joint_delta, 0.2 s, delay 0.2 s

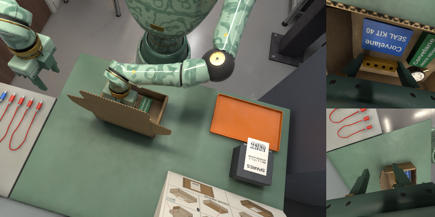R joints 95 36 -72 92 127 -127 8, 556 -195 1014, 10 0 -100, -100 0 -10, 56. L joints 87 7 -102 82 92 -86 106, 513 -16 801, 20 -1 -98, 1 100 -1, 80. Torso joints 281. Base. Camera 741 188 1591, -34 -6 -94, -33 94 6

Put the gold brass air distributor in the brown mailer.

R507413501388537514483478 L500501499502500499502515 B500500500
